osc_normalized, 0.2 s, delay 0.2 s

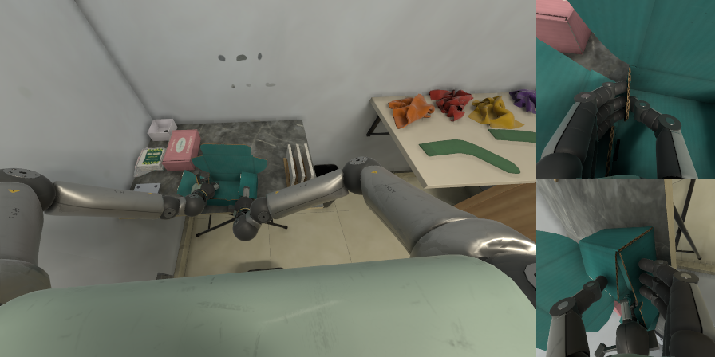R 472 73 73, 76 10 -65, -65 27 -71, 46, tips 0 -36 144, 23 27 146, 0 28 147, -23 28 147. L 577 233 38, 76 0 -65, 1 -100 1, 0, tips 0 9 144, 23 -5 146, 0 -5 145, -23 -6 145. Camera 122 -4 753, 54 -4 -84, -8 -100 0

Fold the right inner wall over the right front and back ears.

[0.000, 0.000, 0.000, 0.000, 0.000, 0.000, 0.55, 0.000, 0.000, 0.000, 0.000, 0.000, 0.000, 0.000, -0.008, -0.004, 0.000, 0.000, 0.000, 0.000, 0.000, 0.000, 0.000, 0.000, 0.000, 1.00, 0.000, 0.000, 0.000, 0.000, 0.000, 0.000, 0.000, 0.000, 0.000, 0.000, 0.000, 0.000]
